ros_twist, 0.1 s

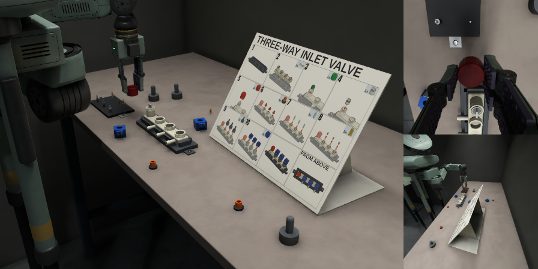R 490 179 952, 0 1 -100, 100 -1 0, 32. Base. Camera -29 -991 1391, 49 75 -44, 83 -56 -2

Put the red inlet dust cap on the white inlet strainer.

twist: {linear: {x: 0.023, y: -0.220, z: 0.038}, angular: {x: 0.02, y: 0.00, z: 0.96}}
gripper: {position: 0.027}
cmd_vel: {linear: {x: 0.000, y: 0.000}, angular: {z: 0.00}}
